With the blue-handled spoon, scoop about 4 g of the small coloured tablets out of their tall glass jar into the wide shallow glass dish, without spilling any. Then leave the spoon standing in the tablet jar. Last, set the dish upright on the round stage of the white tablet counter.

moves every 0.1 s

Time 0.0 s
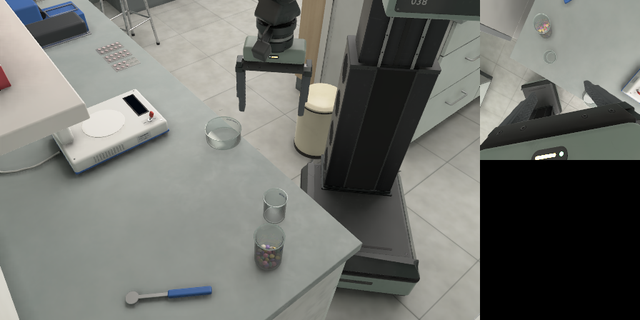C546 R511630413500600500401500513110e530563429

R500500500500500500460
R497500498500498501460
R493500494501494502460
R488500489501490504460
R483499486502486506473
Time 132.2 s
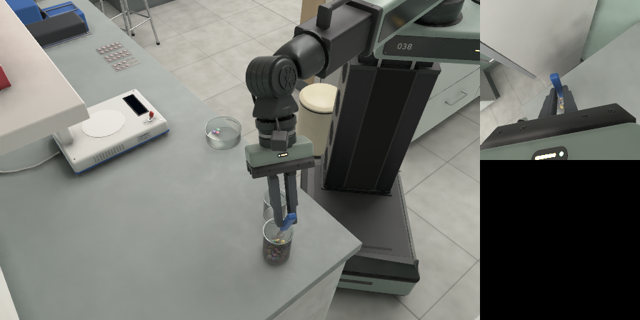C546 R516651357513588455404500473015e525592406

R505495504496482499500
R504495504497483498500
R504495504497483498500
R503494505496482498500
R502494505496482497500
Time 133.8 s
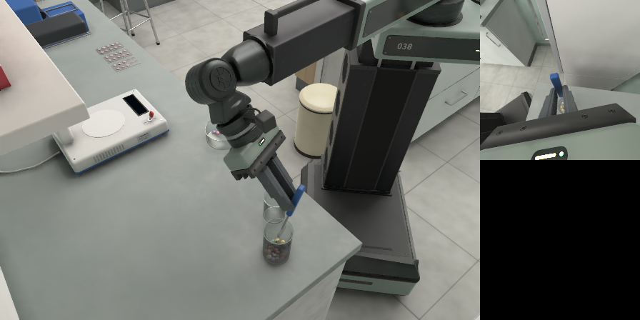C546 R518645363552579467447500415015e502592401

R500508499e500508499
R500516500e501516500
R500523500e502520500
R500527500e503522499
R500527500e503522499
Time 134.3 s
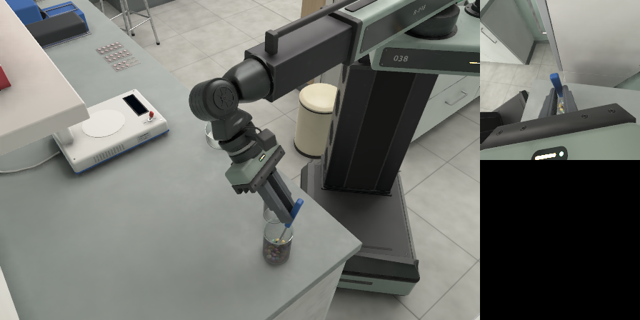C546 R518656363551580468447500415015e502601401

R500525500e502521500
R500521500e499522501
R500514500e497517502
hold
hold
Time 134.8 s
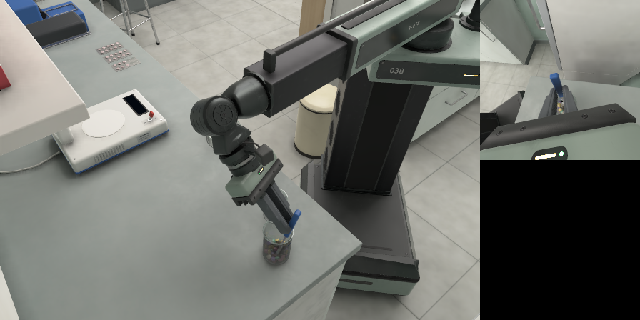C546 R518663363552579467447500415015e502610401

hold
hold
hold
hold
hold
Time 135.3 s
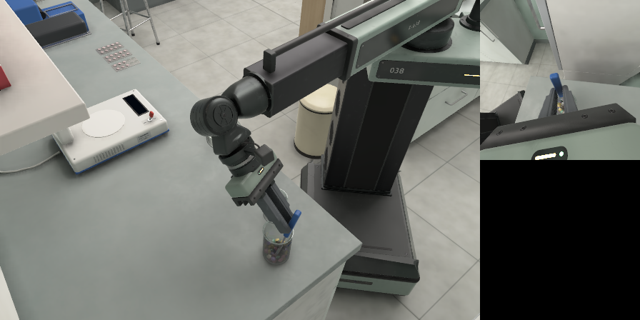C546 R518663363552579468447500415015e502610401

R500498500
R500497500
R500497500
hold
hold
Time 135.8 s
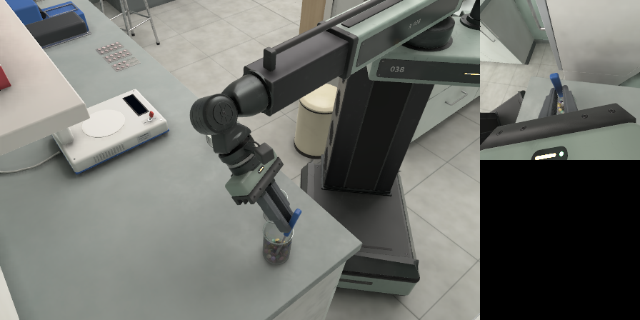C546 R518662363552579468447500415015e502609401

hold
hold
hold
R500502500500500501500
R500504500501500502500
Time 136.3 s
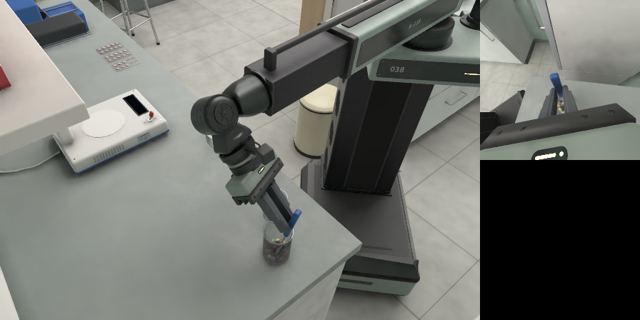C546 R518663363551580468447500415015e502609401

R500503500501500502500
hold
hold
hold
hold
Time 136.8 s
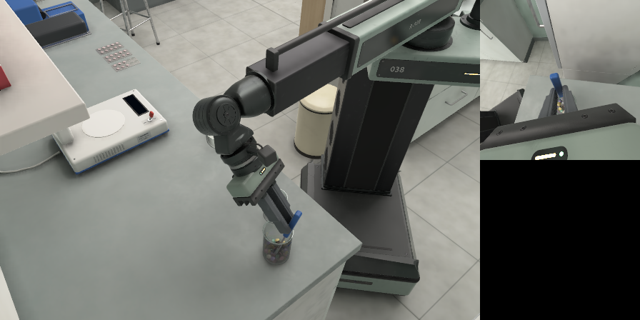C546 R518663363550580468447500415015e503609401

hold
R500499500
R500498500
hold
hold
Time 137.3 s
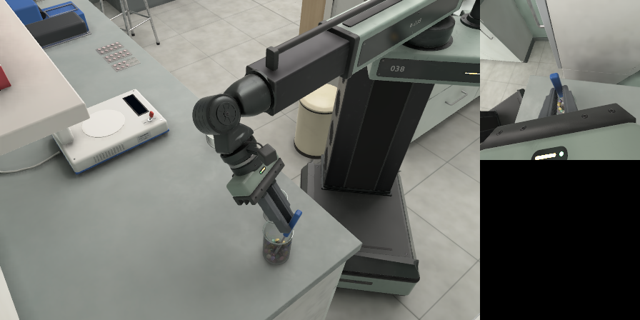C546 R518663363550580468447500415015e503609401

hold
hold
hold
R500501501500500501500
R499502501501500502500
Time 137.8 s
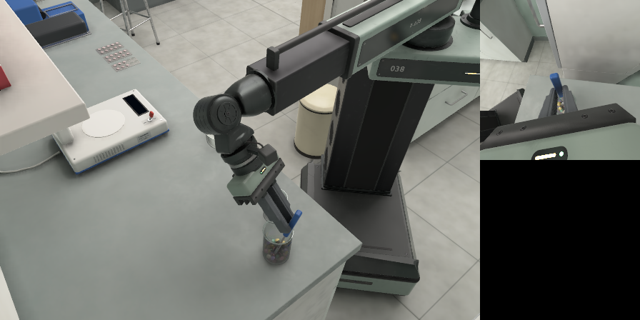C546 R518663363550581468447500415015e503609401

hold
hold
hold
hold
hold
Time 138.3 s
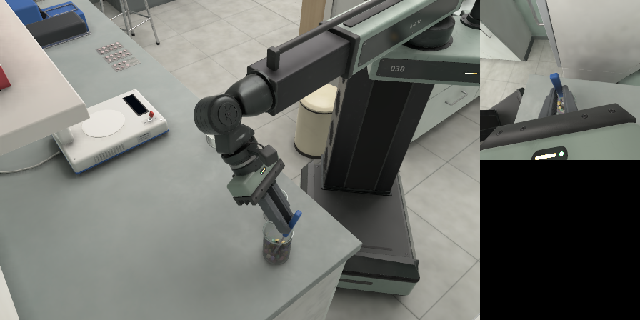C546 R518663363549581469447500415015e504609400

R500499500
R500497500
R500496500
hold
hold
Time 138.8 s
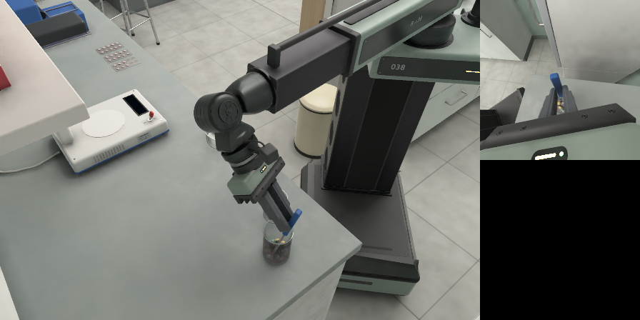C546 R518662363549582469447500415015e504607400

hold
hold
hold
R500501500501500501500
R500503499501500502500
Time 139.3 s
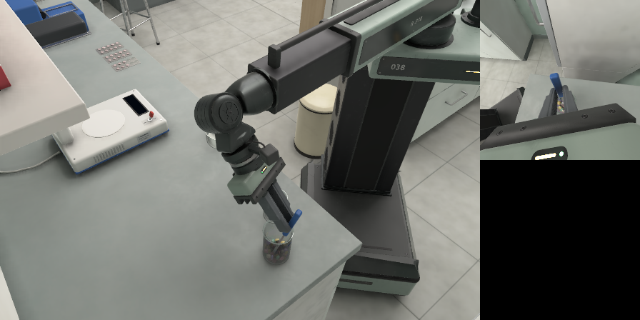C546 R518663363548582470447500415015e504607400

R500503499501500502500
R500503500501500502500
hold
hold
hold
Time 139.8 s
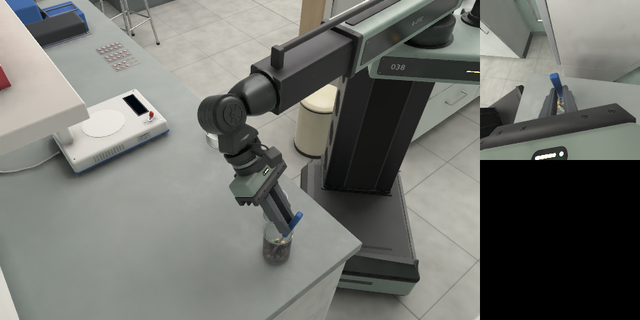C546 R518663363546584471447500415015e505607399

hold
hold
hold
R500498500
R500497500
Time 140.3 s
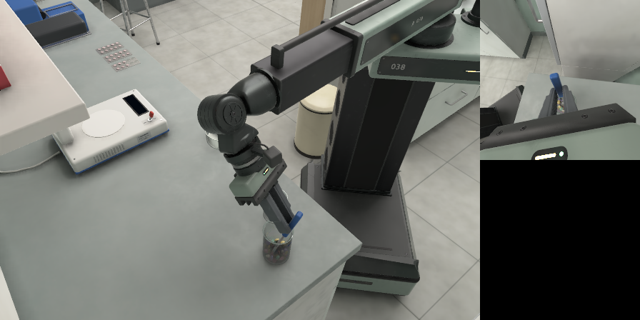C546 R518663363547584471447500415015e505607399

hold
hold
hold
hold
hold
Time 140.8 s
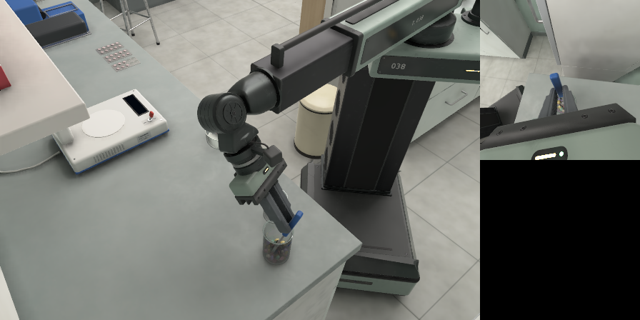C546 R518663363546584471447500415015e505607399

R499502500501500502500
R499504500502500503500
hold
R500501500501500501500
hold
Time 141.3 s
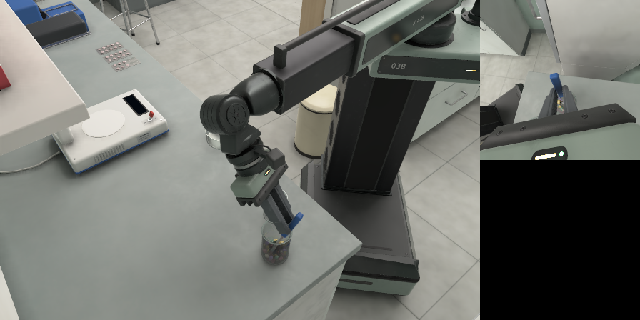C546 R518664363544585472447500415015e506607399

hold
hold
hold
R499499500
R499496500
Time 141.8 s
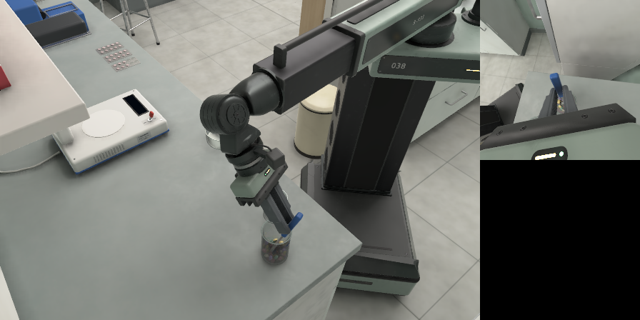C546 R518663363544585472447500415015e506606399

R500495500
R501496500
hold
hold
hold
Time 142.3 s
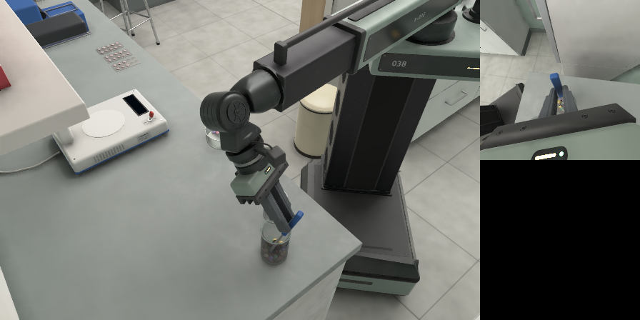C546 R518662363544585472447500415015e506605398

hold
hold
R499502500501500501500
R498503500501500502500
R498503500501500503500
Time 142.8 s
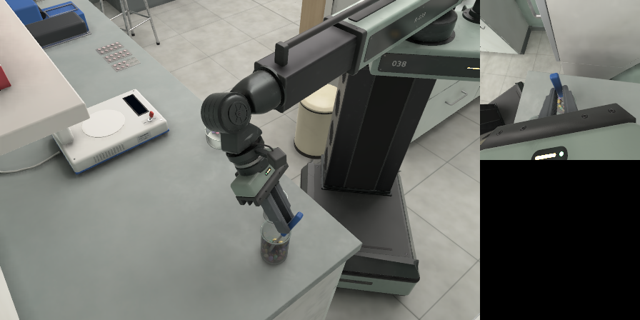C546 R518663363542587473447500415015e507605398

R498503500501500502500
R499502500501500501500
hold
hold
hold
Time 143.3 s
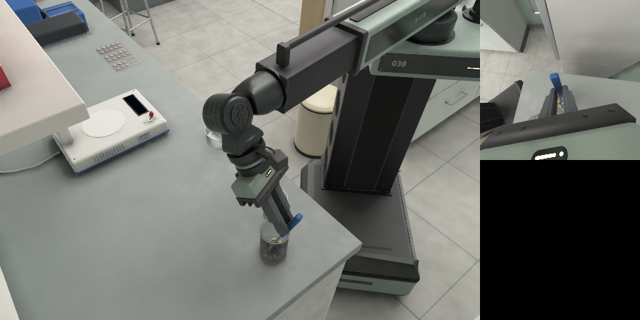C546 R517663363541587474447500415015e508605397

hold
hold
R500499500
hold
hold
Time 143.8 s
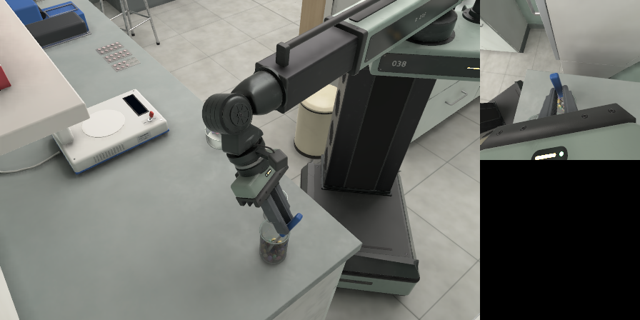C546 R517663363541587474447500415015e507605397

R500499500
hold
hold
hold
hold
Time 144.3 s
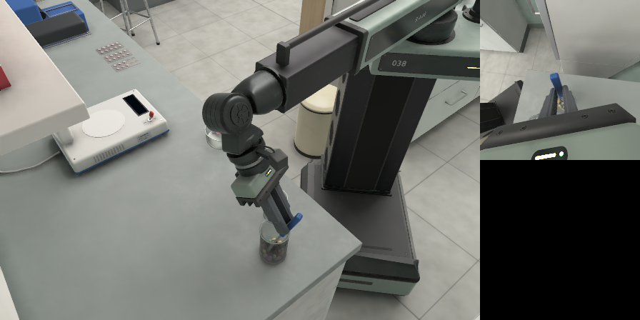C546 R517663363541587474447500415015e507605397

hold
R498502501501500502500
R497503502502500503500
R498502502
hold
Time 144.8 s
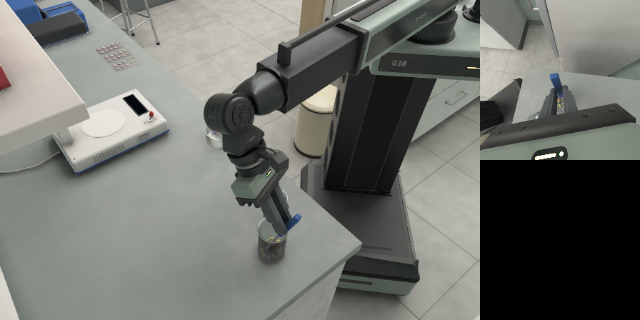C546 R516664363539589476447500415015e508605397

hold
R500500500
hold
hold
hold
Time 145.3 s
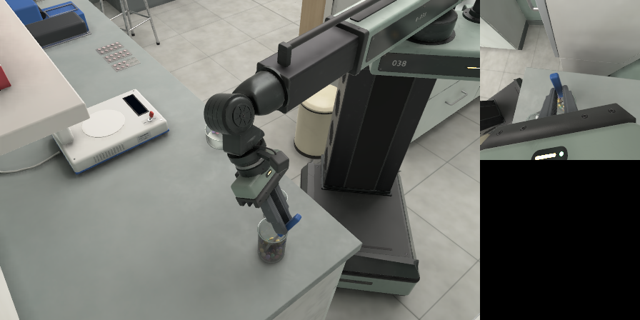C546 R516664363539589476447500415015e508605397

R500499500
R500497500
R500497500
hold
hold
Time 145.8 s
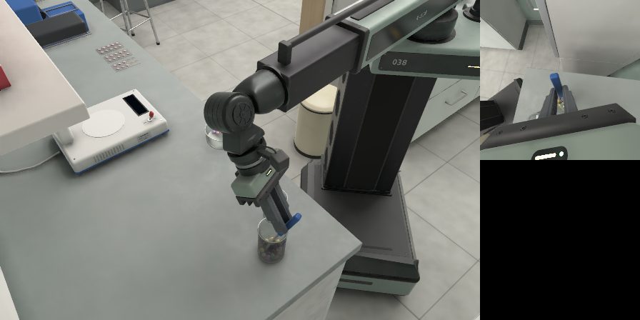C546 R517663363539589476447500415015e508604397

hold
hold
R499501500501500502500
R499503500502500504500
R499504500502500504500
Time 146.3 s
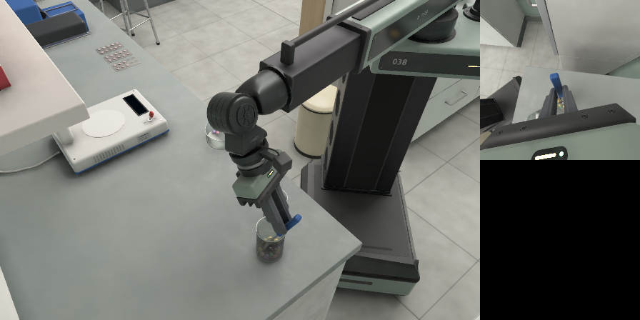C546 R516664363536591477447500415015e509603396

R499503500502500503500
hold
R500501500
hold
R500501500500500501500
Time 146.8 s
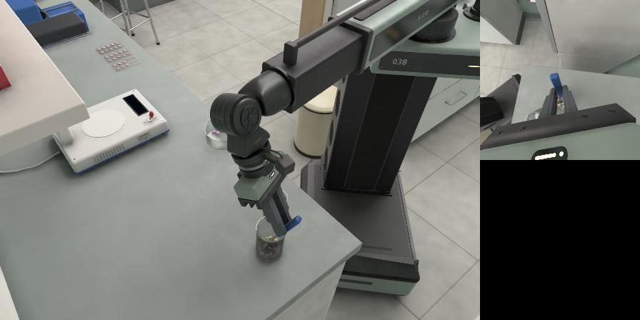C546 R516665363534591478447500415015e511603395

hold
hold
hold
hold
hold
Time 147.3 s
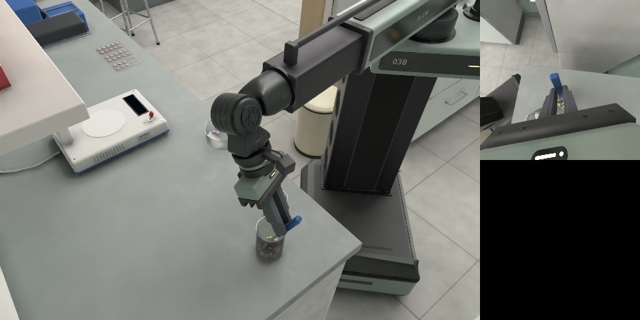C546 R516665363534592478447500415015e511603395

hold
hold
hold
hold
hold
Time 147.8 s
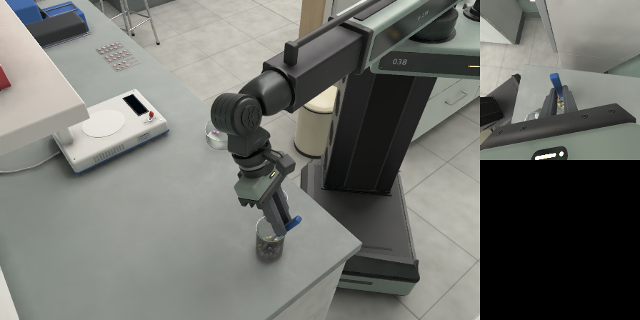C546 R516665363534592478447499415015e511603395

hold
hold
hold
hold
hold
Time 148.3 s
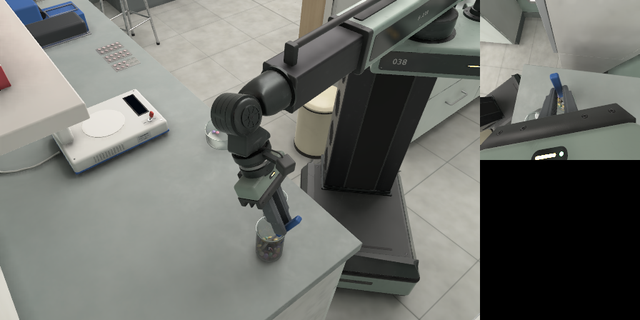C546 R516665363534592478447499415015e511603395

hold
hold
hold
hold
hold
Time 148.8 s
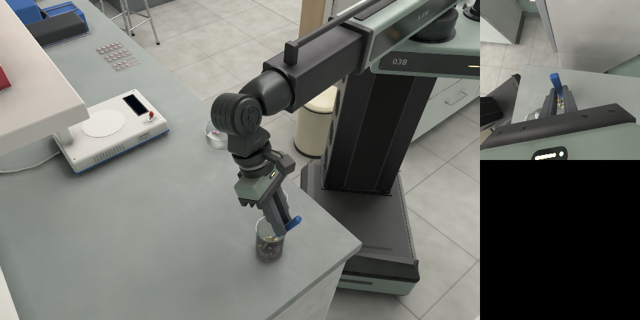C546 R516665363534592478447499415015e511603395

hold
hold
hold
hold
hold
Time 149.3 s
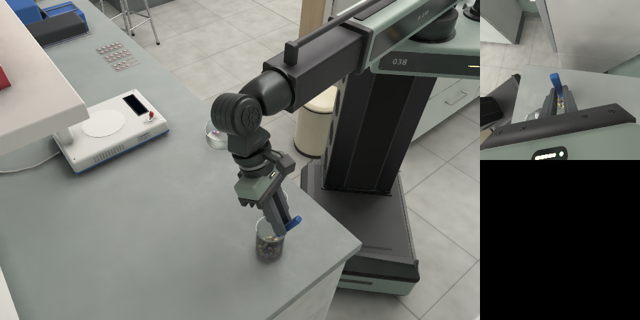C546 R516665363534592478447499415015e511603395

hold
hold
R500500500
hold
hold
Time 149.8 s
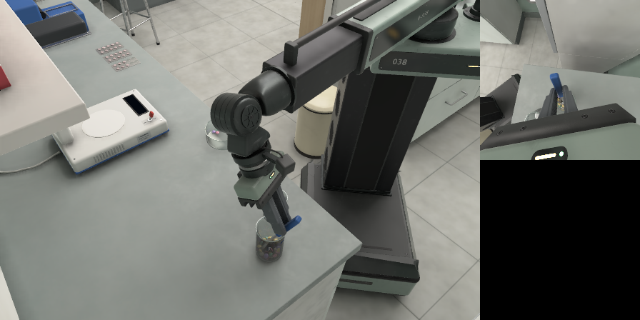C546 R516665363534592478447499415015e511603395

hold
hold
hold
hold
hold
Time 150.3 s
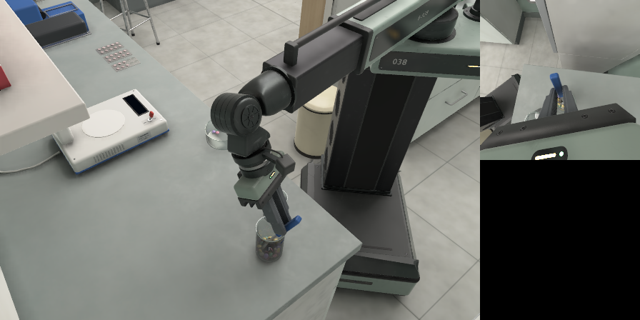C546 R516665363534592478447499415015e511603396

hold
hold
hold
hold
hold
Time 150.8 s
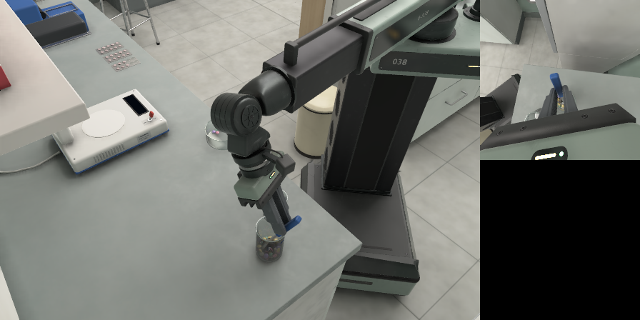C546 R516665363534592478447499415015e511603396

hold
hold
hold
hold
hold
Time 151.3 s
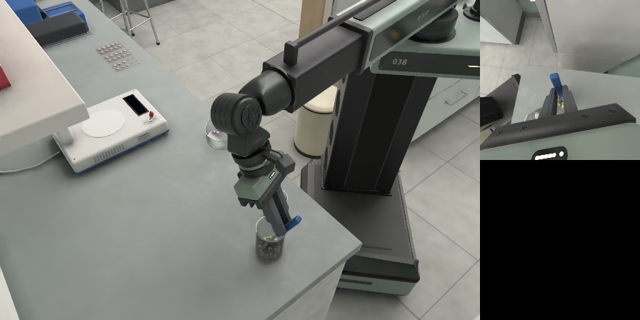C546 R516665363534592478447499415015e511603396

hold
hold
hold
hold
hold
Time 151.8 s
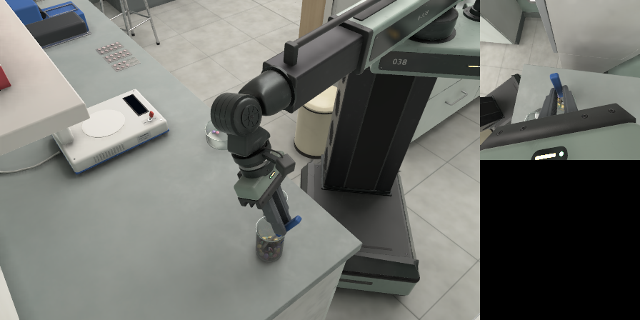C546 R516665363534592478447499415015e511603396

hold
hold
R500499500
R500494500e500494499
R500488500e500488499
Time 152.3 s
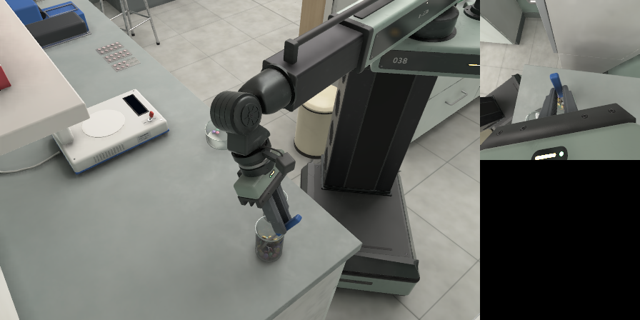C546 R516663363534592478447500415015e511602395

R500486500e500487499
R500491500e500491499
hold
hold
hold
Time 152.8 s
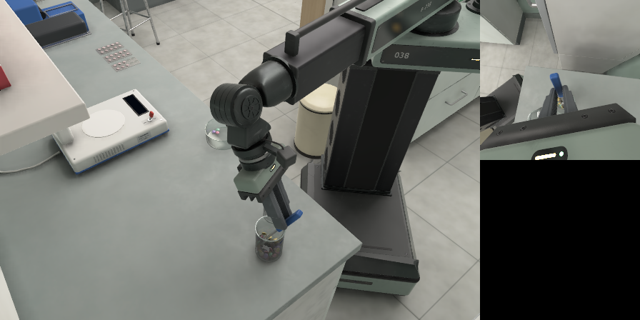C546 R516660363534592478447499415015e511599395

hold
hold
hold
hold
R502503499502500503500
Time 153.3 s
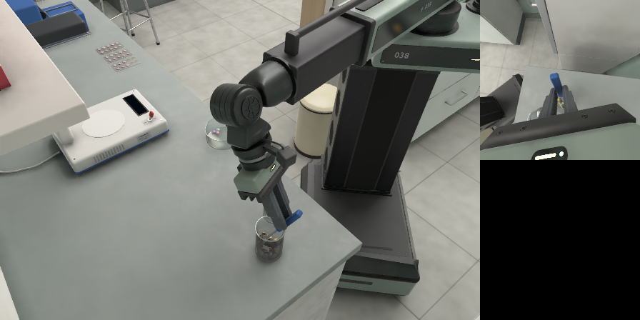C546 R516660363533592479447499415015e511599395

R503506498504500506500
R503506499504500506500
R502504499504500505500
R501503499502500503500
R500501500
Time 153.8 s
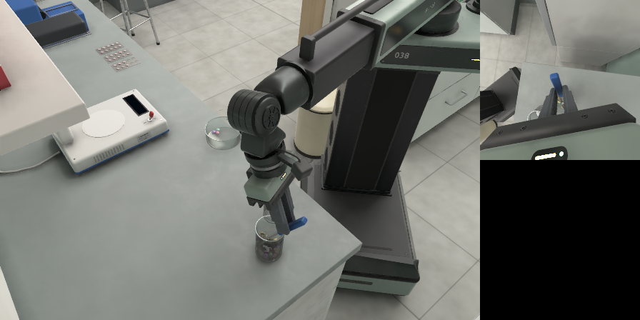C546 R517663362525596484447500415015e517599391

hold
R500500500500500500500
hold
R500498500499500498500
R500497500498500496500
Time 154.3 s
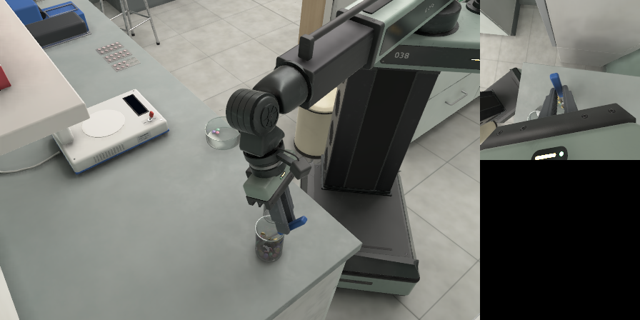C546 R517662362526595484447500415015e516599392

R500497500498500497500
R500498500498500498500
R500498500
hold
hold
hold
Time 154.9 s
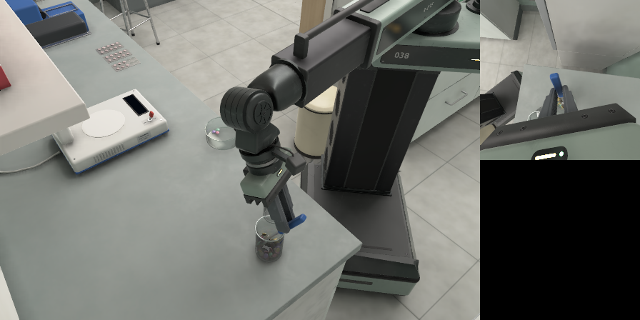C546 R517662362529594481447500415015e514599393

R500495500e499495499
R500489500e499489499
R500485500e499486499
R500488500e499489499
hold
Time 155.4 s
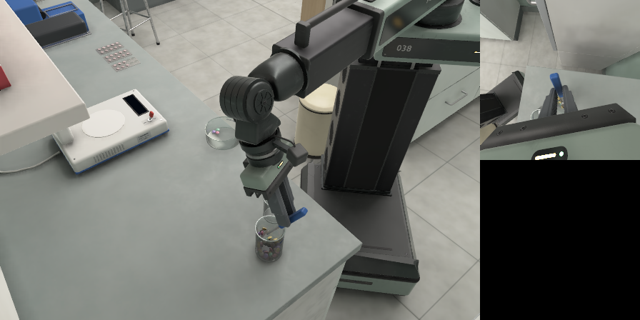C546 R517656362529594482447500415015e515593393

hold
hold
hold
R502502498502500502500
R503505496504500505500
R504505495504500506500
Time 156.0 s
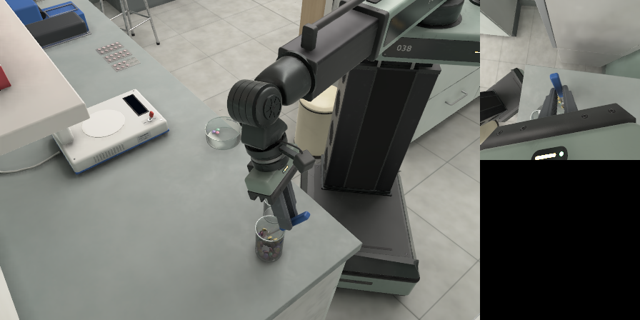C546 R518658361525596485447500415015e517593391

R504505496504500506500
R504504496504500507500
R505504496504500507500
R505503497504500506500
R504502498504500506500
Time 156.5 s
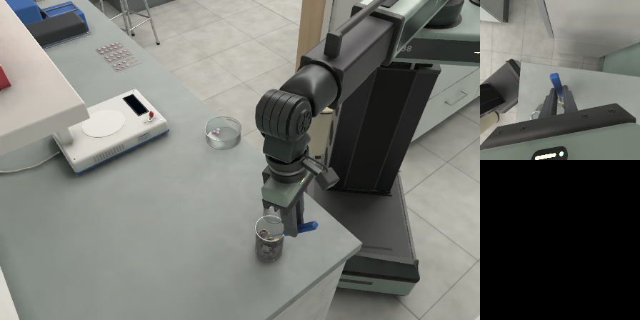C546 R520660359513599492447500415015e526594385

R503501498503500505500
R502501498502500504500
R501501499
hold
hold
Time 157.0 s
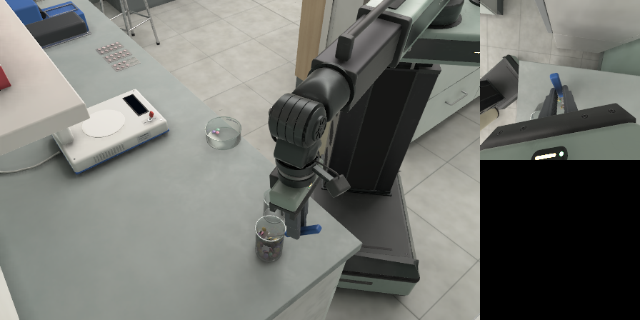C546 R521660359508600495447500415015e530594382

hold
hold
hold
hold
R502500499502500502500
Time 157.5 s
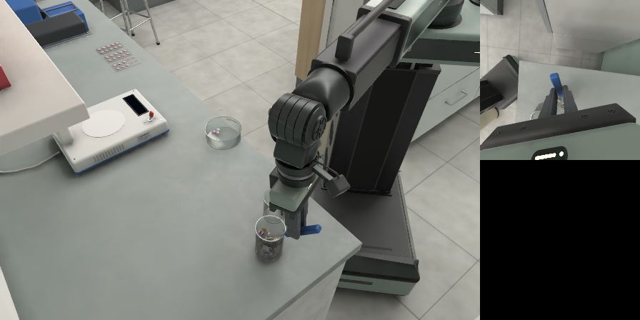C546 R521660359508600495447500415015e530594382

R503501498503500505500
R504501497504500506500
R504500497504500506500
R503500496504500506500
R503499496503500506500
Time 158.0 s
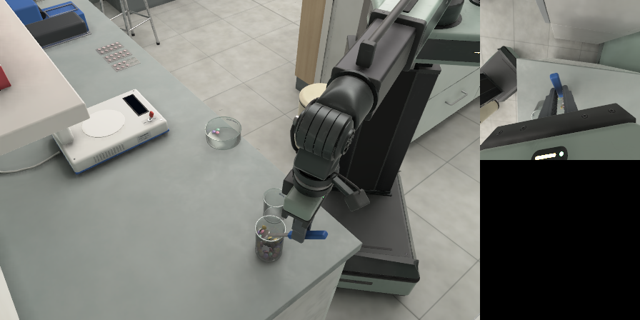C546 R523661357497600502447500415015e538594377

R503499496503500506500
R503498497504500506500
R503498497504500506500
R503498498504500506500
R502498499503500504500
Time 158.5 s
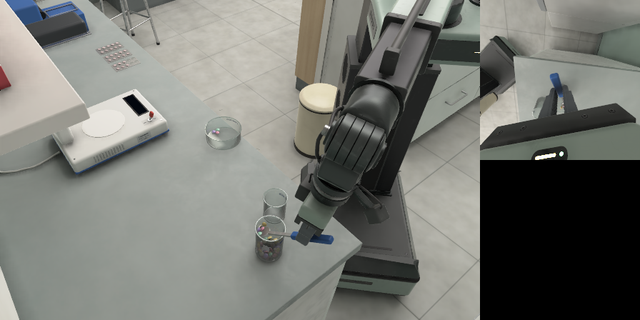C546 R525660355486599509447500415015e546594372

R502498499502500503500
hold
hold
hold
hold
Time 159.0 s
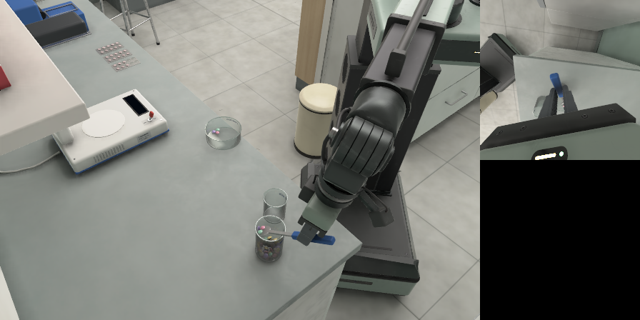C546 R525659355484598510447500415015e548594370

hold
hold
hold
hold
hold
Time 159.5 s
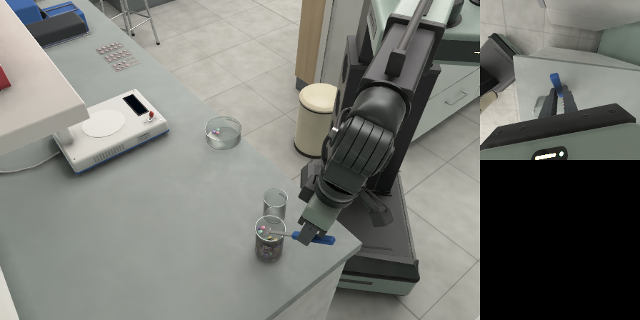C546 R525659355484598510447500415015e548594370

hold
R501500500
R502500501
R502500501
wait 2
R505499500501499502500
